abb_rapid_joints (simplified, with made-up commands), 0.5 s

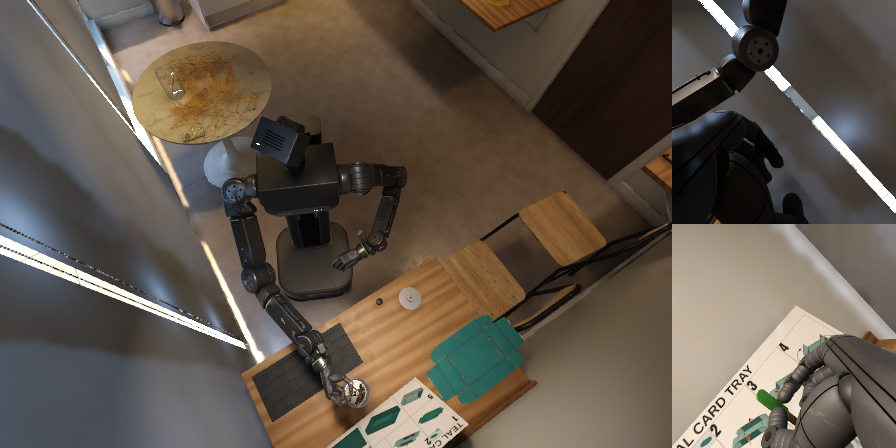R joints 56 -1 -45 54 -14 -14 138, 749 88 1064, 46 89 0, 89 -46 0, 1, tips 15 28 91, 16 46 92, 5 37 56, -8 34 50, -18 34 45. L joints -35 37 -5 131 92 -45 -74, 273 105 840, 20 -53 -82, -30 76 -57, 15, tips 14 -20 91, 14 -59 91, 5 -37 62, -9 -34 56, -18 -32 50. Torso joints 725. Base. Camera 714 48 2205, -42 5 -91, 13 99 0
T_ROB_R: MoveAbsJ [55.9,-1.3,-44.6,54.4,-14.0,-13.9,138.4], v10, fine, tool0;
T_ROB_R: g_MoveTo 1.1;
T_ROB_R: Set_thumb [14.8,27.6,90.6];
T_ROB_R: Set_index [15.8,45.9,91.7];
T_ROB_R: Set_middle [5.5,36.8,55.8];
T_ROB_R: Set_ring [-8.4,34.5,49.9];
T_ROB_R: Set_little [-18.1,34.1,44.7];
T_ROB_L: MoveAbsJ [-35.2,36.9,-4.5,131.0,92.2,-44.8,-73.7], v10, fine, tool0;
T_ROB_L: g_MoveTo 14.8;
T_ROB_L: Set_thumb [13.7,-20.2,90.6];
T_ROB_L: Set_index [14.2,-58.5,91.2];
T_ROB_L: Set_middle [5.4,-36.5,62.4];
T_ROB_L: Set_ring [-8.7,-34.2,55.5];
T_ROB_L: Set_little [-18.4,-32.3,50.3];
Set_torso [725.3];
Set_base [0.0,0.0,0.0];

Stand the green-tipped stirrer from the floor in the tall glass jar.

T_ROB_R: MoveAbsJ [52.4,-1.9,-42.6,52.9,-22.4,-10.5,143.5], v80, fine, tool0;
T_ROB_R: g_MoveTo 0.0;
T_ROB_R: Set_thumb [14.8,31.6,89.6];
T_ROB_R: Set_index [16.5,41.7,89.6];
T_ROB_R: Set_middle [5.4,36.8,55.7];
T_ROB_R: Set_ring [-8.5,33.8,50.6];
T_ROB_R: Set_little [-17.9,34.1,44.6];
T_ROB_L: MoveAbsJ [-35.2,36.9,-4.5,131.1,92.2,-44.8,-73.6], v10, fine, tool0;
T_ROB_L: g_MoveTo 14.9;
T_ROB_L: Set_thumb [13.8,-20.1,90.6];
T_ROB_L: Set_middle [5.4,-36.6,61.6];
T_ROB_L: Set_ring [-8.8,-33.9,54.8];
T_ROB_L: Set_little [-18.1,-32.4,50.4];
Set_base [0.0,-0.1,0.0];
